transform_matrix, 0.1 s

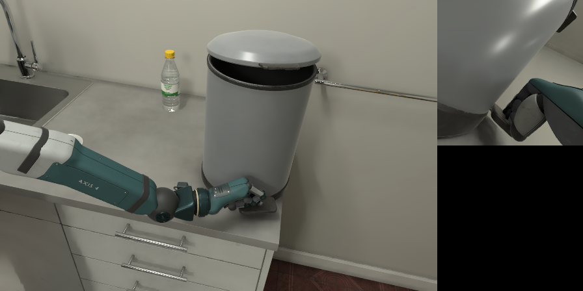R 376 -707 48, 30 -70 -64, 25 -59 77, 0, tips 21 46 79, 17 49 125, 7 44 74. Camera -195 -690 645, 78 13 -61, 21 -98 7
matrix: 0.921 0.249 0.301 0.376 0.391 -0.592 -0.705 -0.707 0.003 0.766 -0.643 0.048; gripper: 0.000; thumb: 0.021 0.046 0.079; index: 0.017 0.049 0.125; middle: 0.007 0.044 0.074

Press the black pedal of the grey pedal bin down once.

matrix: 0.922 0.249 0.298 0.377 0.388 -0.594 -0.705 -0.708 0.001 0.765 -0.644 0.025; thumb: 0.021 0.044 0.081
